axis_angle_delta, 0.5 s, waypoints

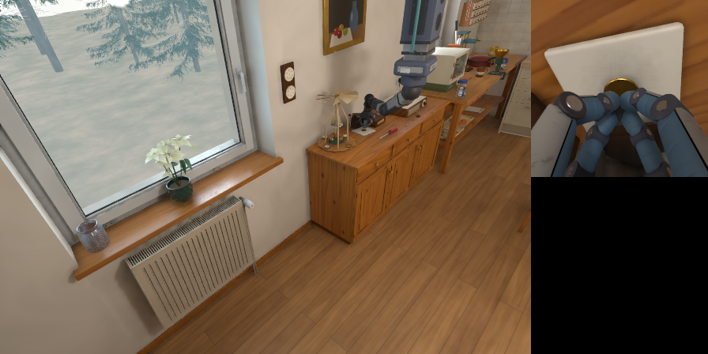R 380 430 5, 9 11 -99, -24 97 8, 7, tips 0 -11 147, 10 0 148, 0 13 147, -13 0 147. Base. Camera -1796 -516 1073, 59 60 -55, 65 -75 -12

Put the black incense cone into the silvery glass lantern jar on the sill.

position: -8.2 -9.2 12.5; rotation: 0.79 -0.52 -0.33 28.0; gripper: 0.5; thumb: 0.0 0.2 -0.1; index: -0.4 0.0 -0.2; middle: 0.0 -0.1 0.0; ring: 0.3 0.0 -0.1
